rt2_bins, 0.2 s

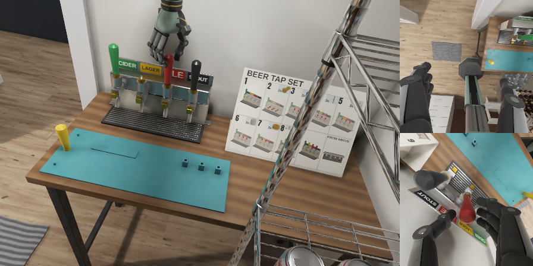R 649 -367 287, -1 -1 -100, -75 66 0, 39, tips 0 -29 145, 23 27 146, 0 28 147, -23 27 146. L 536 144 543, 0 0 -100, 0 -100 0, 126, tips 0 76 145, 23 -74 147, 0 -74 147, -23 -74 147. Base. Camera -111 -552 671, 75 5 -66, 17 -98 12

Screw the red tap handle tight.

0 128 129 128 128 128 209 175 128 128 128 128 128 128 128 128 128 128 128 128 128 128 128 128 128 128 0 128 128 128 128 128 128 128 128 128 128 128 128 128 128 128
